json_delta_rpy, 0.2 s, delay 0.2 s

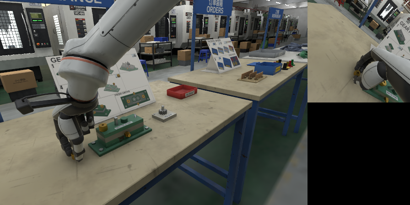R 635 422 25, -1 0 -100, 98 20 -1, 20, tips 22 48 175, 33 89 177, 9 89 177, -14 58 89, -30 56 80. Camera 150 441 336, 80 -47 -36, -52 -86 -4

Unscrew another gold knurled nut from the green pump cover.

{"arm": {"position": {"x": 3.0, "y": -15.8, "z": 37.2}, "rotation": {"roll": -0.3, "pitch": -0.1, "yaw": -7.9}, "grip": 0.26, "ring": {"ring_x": 0.1, "ring_y": 0.3, "ring_z": 1.6}}}
